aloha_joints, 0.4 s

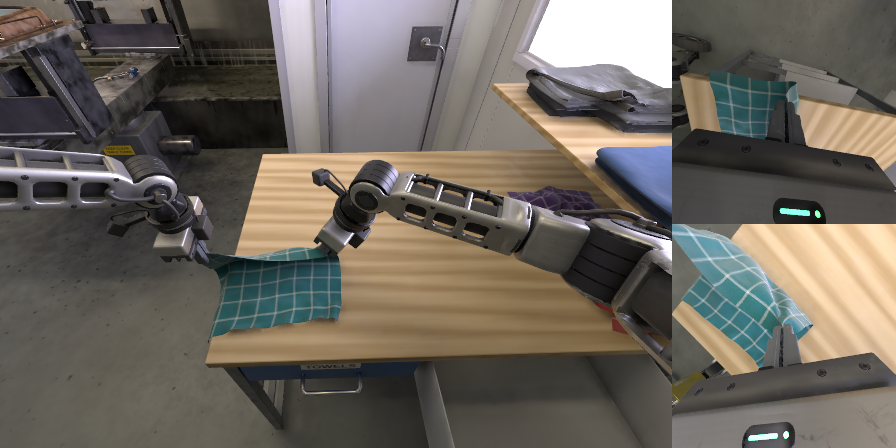R joints 62 20 -78 88 62 -65 5, 492 20 912, 22 37 -90, 86 -51 0, 2. L joints 97 48 -124 96 -94 56 142, 475 271 900, 12 1 -99, 99 6 12, 2. Torso joints 482. Base. Head 0 46. Camera 121 0 1357, 70 0 -72, 0 -100 0
[1.687, 0.844, -2.170, 1.671, -1.649, 0.980, 2.481, 0.02, 1.086, 0.358, -1.357, 1.531, 1.075, -1.142, 0.094, 0.02, 0.482, 0.000, 0.000, 0.000, -0.001, 0.798]

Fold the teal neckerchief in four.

[1.609, 0.959, -2.137, 1.875, -1.900, 0.962, 2.689, 0.02, 0.992, 0.437, -1.384, 1.699, 0.927, -1.087, 0.248, 0.00, 0.483, 0.000, 0.000, 0.000, -0.002, 0.798]
